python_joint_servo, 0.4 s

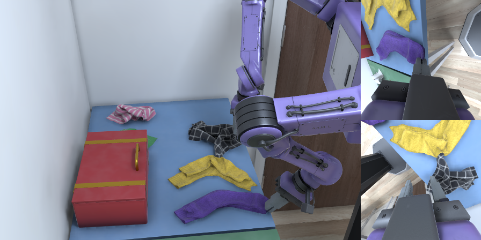R joints 121 18 36 125 -73 -46 28, 354 -106 119, 0 -1 -100, 96 -28 0, 48. L joints 88 8 25 133 -139 -96 90, 276 122 18, 57 -7 -82, -82 10 -57, 3. Torso joints 825. Base. Camera 435 950 890, 10 -82 -57, -99 -11 -2
right.servo_j([2.110, 0.315, 0.628, 2.178, -1.267, -0.808, 0.487])
right.gripper.move(0.048)
left.servo_j([1.532, 0.134, 0.430, 2.322, -2.431, -1.668, 1.573])
left.gripper.move(0.003)
torso.move(0.825)
base.move(0.000, 0.000, 0.000)

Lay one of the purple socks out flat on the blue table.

right.servo_j([2.109, 0.314, 0.627, 2.178, -1.269, -0.807, 0.488])
left.servo_j([1.712, 0.231, 0.498, 2.366, -2.341, -1.275, 1.249])
left.gripper.move(0.000)
